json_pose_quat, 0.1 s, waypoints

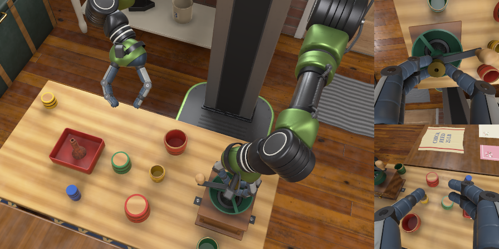R 502 -205 265, 79 21 -57, 26 -97 0, 38, tips 0 -28 145, 12 27 146, -12 27 147. L 598 108 205, 2 1 -100, -20 -98 -2, 18, tips 0 19 144, 12 -15 146, -12 -15 146. Base. Camera 927 78 990, -49 -14 -86, -32 95 3
{"right": {"position": [0.502, -0.205, 0.265], "rotation": [0.061, -0.879, -0.117, -0.458], "gripper": 0.038, "thumb": [0.000, -0.028, 0.145], "index": [0.012, 0.027, 0.146], "middle": [-0.012, 0.027, 0.147]}, "left": {"position": [0.598, 0.108, 0.205], "rotation": [0.008, -0.995, 0.102, -0.007], "gripper": 0.018, "thumb": [0.000, 0.019, 0.144], "index": [0.012, -0.015, 0.146], "middle": [-0.012, -0.015, 0.146]}, "base": [0.000, 0.000, 0.000]}

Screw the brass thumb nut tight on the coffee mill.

{"right": {"position": [0.503, -0.205, 0.266], "index": [0.012, 0.028, 0.146], "middle": [-0.012, 0.027, 0.146]}, "left": {"position": [0.599, 0.107, 0.205], "rotation": [0.003, -0.957, 0.292, -0.004], "gripper": 0.003, "thumb": [0.000, 0.013, 0.142], "index": [0.012, -0.011, 0.145], "middle": [-0.012, -0.010, 0.144]}}
